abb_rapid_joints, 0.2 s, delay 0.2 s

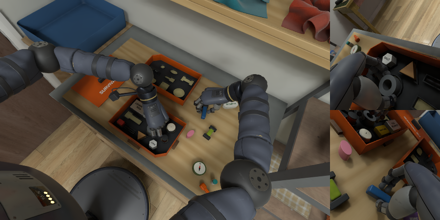R joints 77 25 -84 39 119 -86 -100, 622 -194 34, 0 0 -100, -35 94 0, 21, tips 15 30 123, 24 66 125, 7 66 125, -10 40 64, -21 39 58. L joints 70 18 -83 89 100 -67 -57, 432 -62 40, 1 0 -100, 51 86 0, 35, tips 15 -20 124, 24 -70 125, 6 -70 125, -10 -42 57, -22 -41 52. Torso joints 648. Base. Camera 254 -207 642, 40 22 -89, 56 -83 4
T_ROB_R: MoveAbsJ [76.8,24.7,-83.8,39.5,118.6,-86.0,-99.8], vmax, fine, tool0;
T_ROB_R: g_MoveTo 21.1;
T_ROB_R: Set_thumb [15.1,29.8,123.5];
T_ROB_R: Set_index [23.7,65.8,125.3];
T_ROB_R: Set_middle [6.5,66.0,124.5];
T_ROB_R: Set_ring [-9.6,40.0,64.3];
T_ROB_R: Set_little [-21.3,39.3,58.1];
T_ROB_L: MoveAbsJ [69.7,17.7,-82.8,89.0,100.4,-67.5,-56.9], vmax, fine, tool0;
T_ROB_L: g_MoveTo 34.7;
T_ROB_L: Set_thumb [15.3,-20.5,124.3];
T_ROB_L: Set_index [24.3,-70.4,125.3];
T_ROB_L: Set_middle [6.5,-69.9,125.2];
T_ROB_L: Set_ring [-10.4,-42.0,57.4];
T_ROB_L: Set_little [-21.7,-41.2,51.9];
Set_torso [648.4];
Set_base [0.0,0.0,0.0];

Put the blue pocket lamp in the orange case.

T_ROB_R: MoveAbsJ [76.7,24.5,-83.8,39.1,118.6,-86.1,-100.0], vmax, fine, tool0;
T_ROB_R: g_MoveTo 13.9;
T_ROB_R: Set_thumb [15.0,33.1,124.4];
T_ROB_R: Set_index [23.7,60.2,125.6];
T_ROB_R: Set_middle [6.6,61.7,125.0];
T_ROB_R: Set_ring [-9.7,40.2,66.0];
T_ROB_R: Set_little [-21.2,39.5,60.0];
T_ROB_L: MoveAbsJ [69.7,17.7,-82.9,89.1,100.3,-67.4,-56.8], vmax, fine, tool0;
T_ROB_L: g_MoveTo 31.9;
T_ROB_L: Set_thumb [15.9,-20.9,124.3];
T_ROB_L: Set_index [24.2,-70.4,125.3];
T_ROB_L: Set_middle [6.5,-69.8,125.1];
T_ROB_L: Set_ring [-10.4,-42.5,56.9];
T_ROB_L: Set_little [-21.4,-41.2,51.7];
